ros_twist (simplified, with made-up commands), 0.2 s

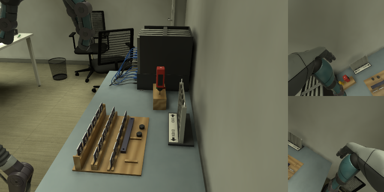R 605 -339 1340, 0 0 -100, 100 0 0, 119, tips 21 -14 152, 30 130 154, 6 130 155. L 696 327 1365, 0 0 -100, -100 0 0, 119, tips 22 14 152, 30 -130 154, 6 -130 154. Base. Camera 808 -720 1433, -7 88 -47, 100 8 0

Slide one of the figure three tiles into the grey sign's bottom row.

right_twist: {linear: {x: 0.000, y: 0.000, z: 0.000}, angular: {x: 0.00, y: 0.00, z: 0.00}}
right_gripper: {position: 0.119}
right_thumb: {thumb_x: 0.000, thumb_y: 0.000, thumb_z: 0.000}
right_index: {index_x: 0.000, index_y: 0.000, index_z: 0.000}
right_middle: {middle_x: 0.000, middle_y: 0.000, middle_z: 0.000}
left_twist: {linear: {x: 0.005, y: -0.021, z: -0.040}, angular: {x: 0.00, y: 0.00, z: -0.17}}
left_gripper: {position: 0.113}
left_thumb: {thumb_x: 0.000, thumb_y: -0.030, thumb_z: 0.005}
left_index: {index_x: 0.000, index_y: 0.035, index_z: 0.005}
left_middle: {middle_x: 0.000, middle_y: 0.035, middle_z: 0.000}
cmd_vel: {linear: {x: 0.000, y: 0.000}, angular: {z: 0.00}}
